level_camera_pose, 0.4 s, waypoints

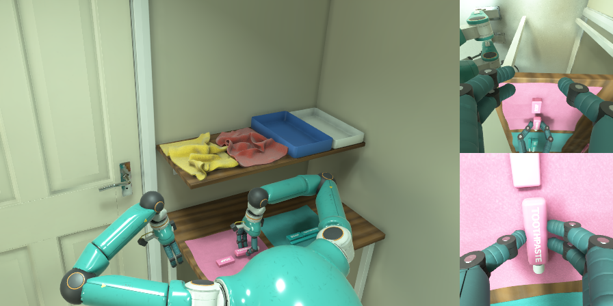R 98 1037 1242, -12 99 4, -45 -9 89, 22, tips 0 -19 145, 12 19 146, -12 20 146. L -154 948 1092, 22 97 13, -47 -2 88, 49, tips 0 34 145, 12 -32 147, -12 -32 147. Base. Camera 1069, 2 46 89, 100 -4 0
R524759561488599504455491589022t500500500i500500500m500500500 L462737523522597513453498588049t500500500i500500500m500500500 B500500500

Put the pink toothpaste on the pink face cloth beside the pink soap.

R523761557497600504454495589007t500508497i500494498m500495499 L462737523522597514453498588050
